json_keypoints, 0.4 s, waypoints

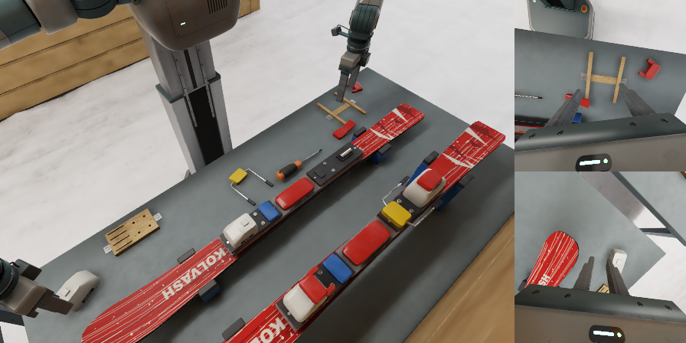R 447 -642 146, 0 0 -100, -87 -49 0, 29. L 349 398 103, 0 0 -100, -28 96 0, 90. Base. Camera 833 -361 801, -48 33 -81, 62 78 -4
{"right": {"points": [447.8, -642.1, 266.0, 468.9, -630.1, 145.9, 425.8, -654.3, 146.1]}, "left": {"points": [348.8, 398.3, 223.2, 333.8, 450.8, 102.9, 364.7, 344.8, 103.4]}, "base": [0.0, 0.0, 0.000]}

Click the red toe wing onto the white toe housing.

{"left": {"points": [308.6, 525.2, 195.6, 262.9, 555.5, 75.5, 355.0, 494.6, 75.8]}}
